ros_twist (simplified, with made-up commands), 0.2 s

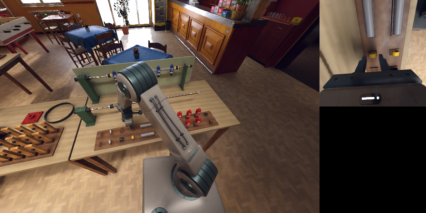R 431 317 61, 0 0 -100, -99 -13 0, 36. Base. Camera 1 143 764, 65 -6 -76, -9 -100 0

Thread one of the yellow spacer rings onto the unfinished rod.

twist: {linear: {x: 0.001, y: 0.001, z: -0.071}, angular: {x: 0.00, y: -0.02, z: 0.00}}
gripper: {position: 0.033}
cmd_vel: {linear: {x: 0.000, y: 0.000}, angular: {z: 0.00}}
